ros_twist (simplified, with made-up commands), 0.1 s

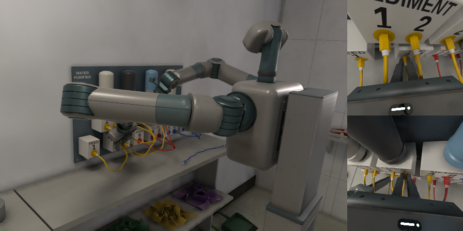R 644 80 221, 49 28 -83, 1 -95 -31, 14. L 641 201 107, 55 -31 -77, -3 -93 36, 13. Camera -343 968 590, 63 -74 -25, -75 -66 6

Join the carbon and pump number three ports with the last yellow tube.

right_twist: {linear: {x: -0.005, y: 0.001, z: 0.001}, angular: {x: 0.00, y: 0.00, z: 0.00}}
right_gripper: {position: 0.000}
left_twist: {linear: {x: -0.005, y: 0.001, z: 0.001}, angular: {x: 0.00, y: 0.00, z: 0.00}}
left_gripper: {position: 0.000}
